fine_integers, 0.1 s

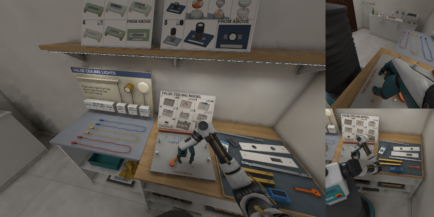R 349 -248 878, -46 13 -88, 34 94 -3, 23, tips 15 21 125, 15 73 125, 7 44 74, -10 40 66, -22 39 59. Base. Camera 93 -31 1469, 77 -25 -59, -30 -95 1
34883,-24847,87810,-4643,-26064,-741,2293,1530,2059,12470,1507,7316,12530,671,4388,7371,-960,4012,6587,-2163,3851,5910,0,0,0

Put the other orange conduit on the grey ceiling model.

34787,-24864,87836,-4643,-26073,-746,2278,1522,2077,12469,1503,7290,12529,670,4398,7303,-963,4006,6550,-2139,3881,5852,-17,91,-1095
